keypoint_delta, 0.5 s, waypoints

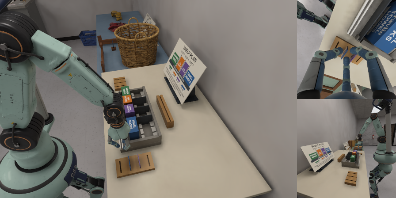R -146 700 479, -1 100 1, 97 1 23, 22, tips 0 -19 147, 16 10 147, -16 9 147. Base. Camera 821, -2 66 75, 100 3 0

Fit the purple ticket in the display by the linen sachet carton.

R574539468506500497498500495t500500500i500500500m500501500
